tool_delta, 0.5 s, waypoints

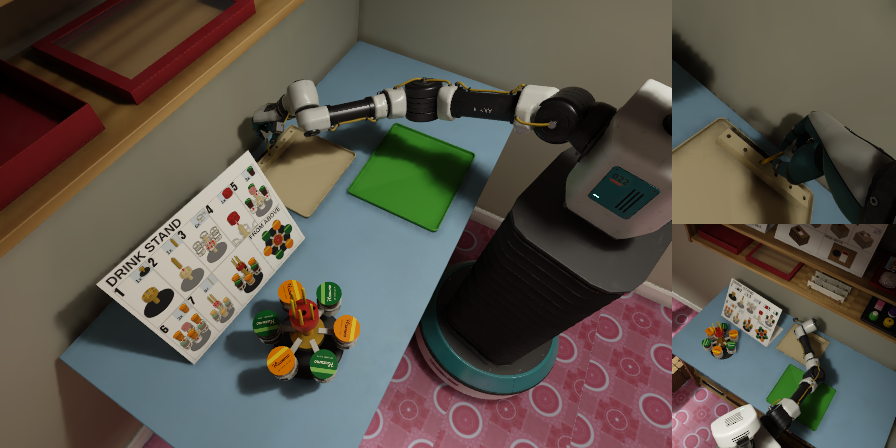R -202 845 837, -10 99 4, -92 -10 38, 6, tips 15 31 124, 15 62 125, 6 43 74, -9 40 66, -21 39 60. Base. Camera 1745, 0 84 54, 100 0 0

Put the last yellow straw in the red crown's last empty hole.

R500500500500500500494t500508500i501491500m500500500r500500500l500500499 B500500500
